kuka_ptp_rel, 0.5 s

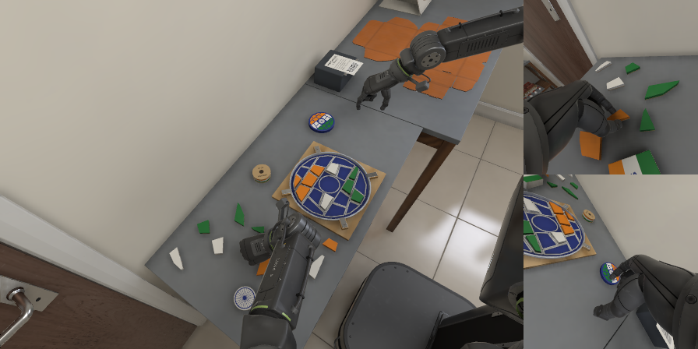R joints 107 83 -124 116 80 -37 6, 464 -328 116, 0 0 -100, 88 48 0, 37, tips 12 5 105, 13 73 105, 5 37 62, -8 34 55, -18 33 50. L joints 77 43 -110 109 29 -79 143, 531 186 27, 27 -21 -94, -62 -78 0, 5, tips 13 -25 104, 13 -49 105, 5 -37 62, -8 -34 55, -18 -33 49. Torso joints 675. Base. Camera 301 350 757, 39 -40 -83, -81 -58 -9

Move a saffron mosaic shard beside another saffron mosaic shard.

R: GRIP(36.9)
L: PTP_REL {A1 -1.16, A2 -0.31, A3 0.06, A4 -1.33, A5 -1.04, A6 0.60, A7 1.21}
L: GRIP(0.0)
L: SET_thumb({thumb_x 0.9, thumb_y -2.2, thumb_z -0.6})
L: SET_index({index_x 1.0, index_y 1.4, index_z -0.5})
L: SET_middle({middle_x 0.0, middle_y -0.1, middle_z -1.8})
L: SET_ring({ring_x 0.8, ring_y 0.1, ring_z -2.5})
L: SET_little({little_x -0.2, little_y 0.1, little_z -0.9})
